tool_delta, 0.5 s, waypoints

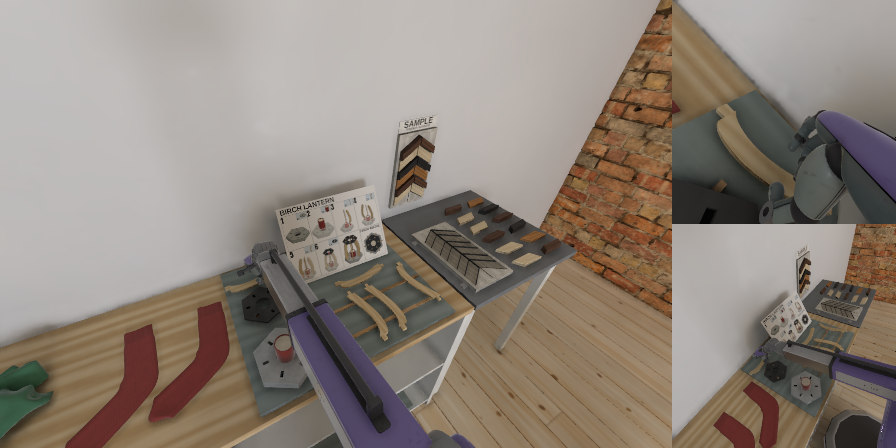R -306 827 762, 0 100 0, -62 0 79, 23, tips 17 19 106, 16 76 105, 7 36 86, -9 31 78, -18 32 70. Base. Head -27 37. Camera 869, 0 60 80, 100 0 0

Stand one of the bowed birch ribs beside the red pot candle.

R495503516500500492499t500500500i500501499m500500500r500500500l500500500 B500500500
